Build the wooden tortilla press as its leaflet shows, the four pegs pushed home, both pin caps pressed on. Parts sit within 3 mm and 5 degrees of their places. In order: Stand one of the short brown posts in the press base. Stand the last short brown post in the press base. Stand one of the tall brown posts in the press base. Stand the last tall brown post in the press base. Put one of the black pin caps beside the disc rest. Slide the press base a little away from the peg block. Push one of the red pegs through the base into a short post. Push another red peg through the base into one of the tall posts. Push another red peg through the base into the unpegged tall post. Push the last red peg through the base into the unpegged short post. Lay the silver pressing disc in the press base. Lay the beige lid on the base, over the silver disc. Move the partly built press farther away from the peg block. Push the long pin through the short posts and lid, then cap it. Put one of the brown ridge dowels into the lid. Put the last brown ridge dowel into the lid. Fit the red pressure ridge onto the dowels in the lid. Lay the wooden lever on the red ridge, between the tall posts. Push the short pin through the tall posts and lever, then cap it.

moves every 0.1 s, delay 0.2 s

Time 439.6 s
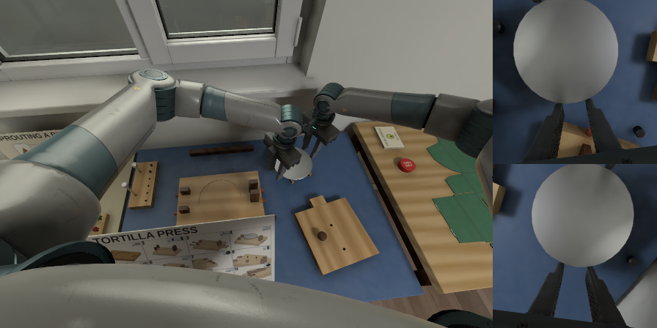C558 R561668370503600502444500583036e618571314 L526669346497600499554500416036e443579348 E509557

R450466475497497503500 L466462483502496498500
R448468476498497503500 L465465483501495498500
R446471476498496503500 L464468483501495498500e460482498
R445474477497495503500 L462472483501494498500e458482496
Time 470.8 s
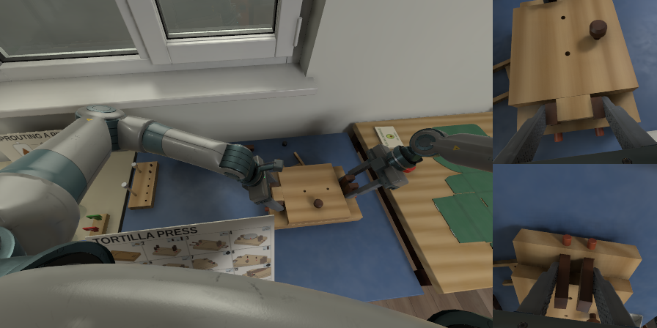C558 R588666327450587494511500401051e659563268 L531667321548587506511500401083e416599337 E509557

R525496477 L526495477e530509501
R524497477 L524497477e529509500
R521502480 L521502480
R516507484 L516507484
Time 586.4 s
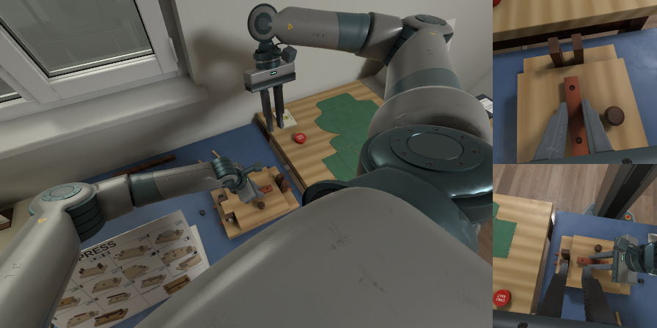C557 R524621358518591462409500459023e595563366 L515688337544588519540500408023e416601284 E461557

hold
L500499499
hold
hold
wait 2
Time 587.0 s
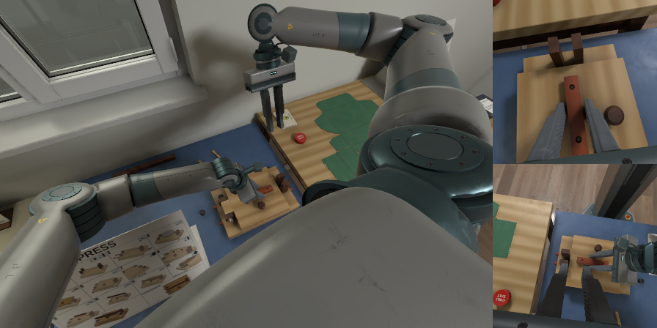C557 R524621358518591462409500459023e595563366 L515688337544588519540500408032e416601284 E461557

L500499498
hold
hold
L500499498
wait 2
R493503499501502500500 L498493498
R485509499502505501503 L496486497
R471517500503510501500 L492474496
R460524500503514502503 L488465493e481478503
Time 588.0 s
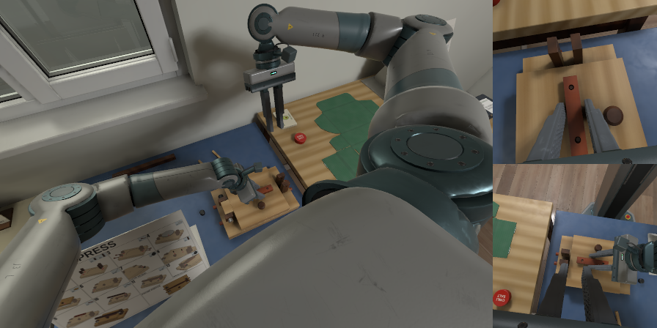C557 R523622358517591462408501460023e594564367 L515687336544588519540500408032e415600284 E461557

R451530500504517502500 L481457488e472472501
R446533500505519502500 L473453484e465468497
R444534500505520503500 L466451479e459466492
R442533499505520503504 L462451476499501500500
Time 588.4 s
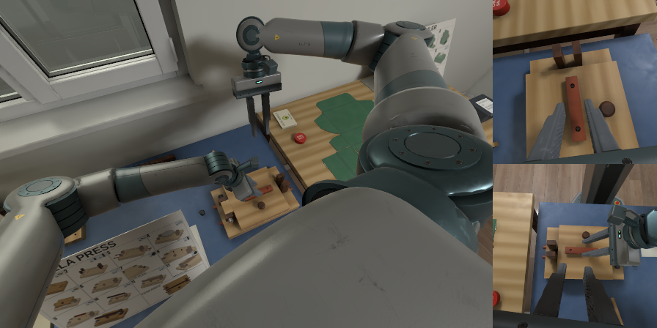C558 R509631358510592463403500476028e585570370 L510675334543588519540500408032e405592284 E461557

R443533500505520503500 L459453473498501501500
R443533500505520503500 L458454472
R443534502505520503500 L456456470498501502500
R443534503505520503500 L454459469498501502500
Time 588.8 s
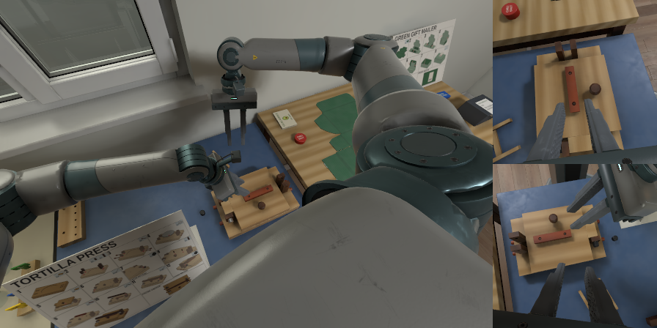C557 R489643359499594467400499500032e573578372 L497658326543588519540500408032e390579279 E461557

R444534503505521504500 L452462467498501503500
R444534505505521504503 L450466465497501504500
R445535506505521504500 L449470463497501504500e462462465
R445535508505521504500 L448474462497501505500e463465461
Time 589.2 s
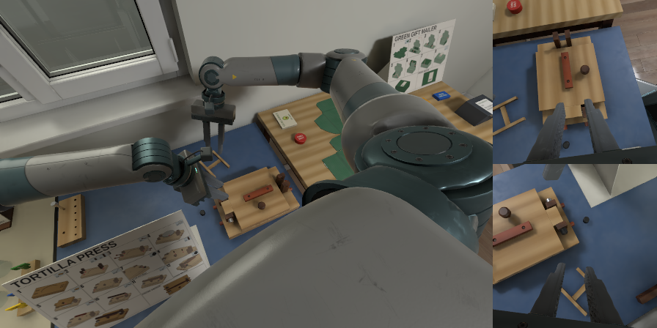C557 R469656360488596473403495525034e560587372 L480644315540590517539500408032e375567269 E461557

R446536509505521504500 L447479461497501505500e465468457
R446536510505521504500 L446482460496501505500
R446535511505521504500 L445485459496501506500
R447535513505521504500 L444488458497500506500
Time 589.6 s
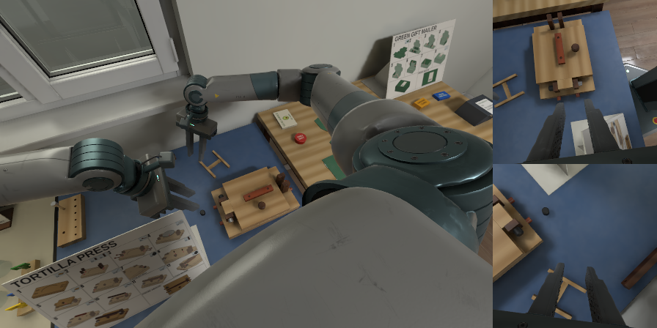C557 R450669364479596482413490548035e547596369 L462635303535592514539500408032e362555254 E461557

R447532515506522505500 L444490458497500507500
R447530516506522505500e456520483 L443492457496500507500
R447527517506522505500e454517482 L443493458496501507500
R448523518506521505500 L444495458496501507500
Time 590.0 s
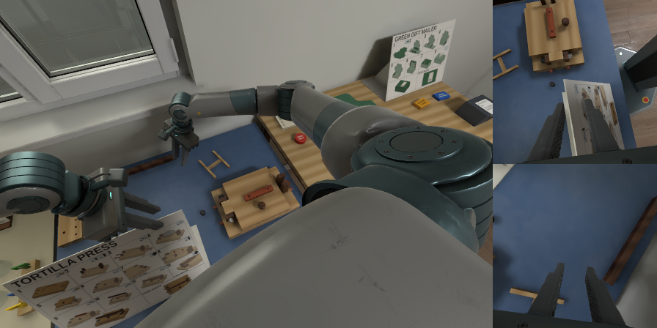C557 R431682369472596493429484568035e532604364 L442630289528595511539500408032e352548234 E461557

R450518519506520505500 L444495458497501507500e486486434
R454513518506519505500 L444495458497500507500e490488433
R463507515505515504500 L444494458496500507500e494491434
R475503510504511503500 L444493458496500507500e498493434
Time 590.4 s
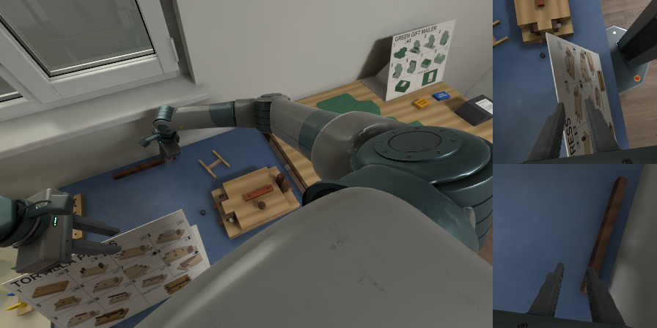C557 R413690375467594507449476582035e516608357 L422628274521598508538499407032e347543210 E461557

R487500507 L444493459497500507500e502495433
L445492459497499507500
R500499501501501501500 L445491460497499508500
L445490460497499508500
